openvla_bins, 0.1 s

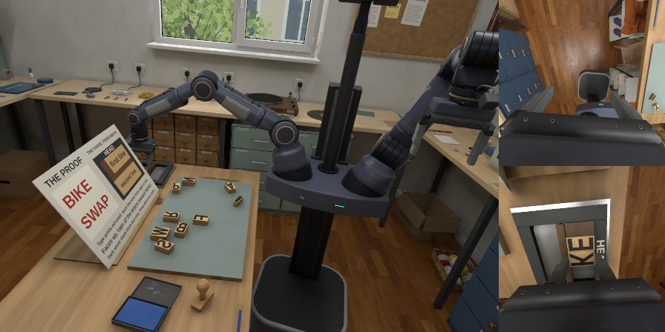R -461 -1 1301, -9 89 45, -100 -10 1, 49. L 441 -27 691, -8 89 45, -96 -20 21, 110. Base. Camera 667, 8 -89 -45

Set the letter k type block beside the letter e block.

128 128 128 128 128 128 149 128 128 128 128 128 128 255 128 128 128
